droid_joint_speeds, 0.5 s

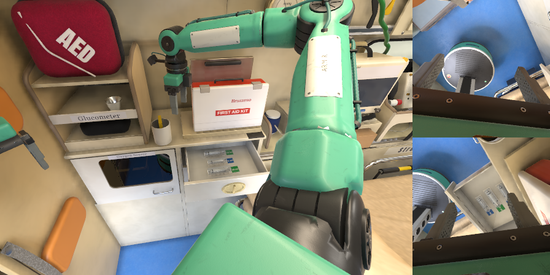R joints -28 119 23 96 115 -79 -5, 542 -511 340, 1 1 -100, 37 -93 -1, 78. L joints 97 11 -79 85 -84 103 -104, 577 -40 365, 0 0 -100, 0 -100 0, 110. Torso joints 639. Camera 106 -72 680, 46 -63 -62, -81 -59 0

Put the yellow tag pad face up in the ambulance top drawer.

[-0.68, 0.28, 0.31, -0.58, 0.16, 0.18, -0.98, 0.29, 0.00, 0.00, 0.00, 0.00, 0.00, 0.00, 0.00, 0.00, 0.000]
